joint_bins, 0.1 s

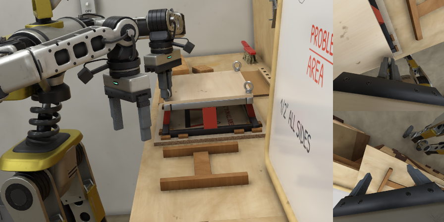R joints 96 72 -84 120 98 -100 -1, 360 -301 164, 0 0 -100, -77 64 0, 99. L joints 86 32 -78 120 92 -100 -118, 344 80 139, 0 0 -100, -43 -90 0, 7. Torso joints 476. Base. Camera 694 -1250 492, -25 93 -28, 97 23 -10

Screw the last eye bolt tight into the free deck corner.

128 128 128 128 128 128 128 229 127 129 129 129 128 127 88 0 128 128 128 128
